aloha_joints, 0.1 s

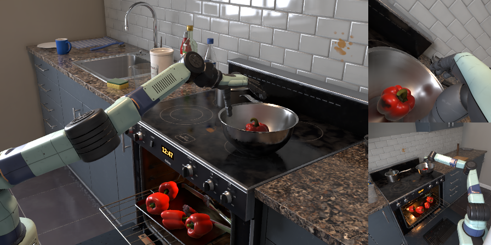R joints 4 64 91 64 72 -53 -138, 694 405 702, 40 16 -90, 78 46 43, 96, tips 15 -11 123, 21 105 124, 4 105 125, -12 106 122, -28 104 103. Camera 729 -832 1151, -17 91 -39, 98 18 -1
[0.068, 1.118, 1.597, 1.115, 1.264, -0.924, -2.410, 1.00, 0.015, -0.011, 0.123, 0.021, 0.105, 0.124, 0.004, 0.105, 0.125, -0.012, 0.106, 0.122, -0.028, 0.104, 0.103]

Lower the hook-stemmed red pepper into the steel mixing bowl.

[0.163, 1.043, 1.657, 1.239, 1.281, -0.959, -2.357, 1.00, 0.015, -0.012, 0.123, 0.021, 0.106, 0.125, 0.004, 0.106, 0.126, -0.012, 0.106, 0.122, -0.028, 0.104, 0.103]
